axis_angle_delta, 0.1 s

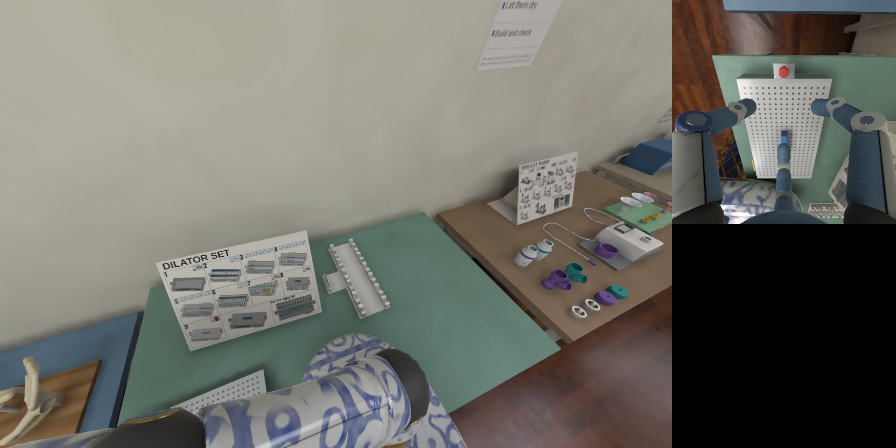R 139 570 173, 0 0 -100, 88 -48 0, 70, tips 0 -43 145, 37 21 145, -37 21 145. Base. Camera 17 123 769, 67 -25 -70, -34 -94 0

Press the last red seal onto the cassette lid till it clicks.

done
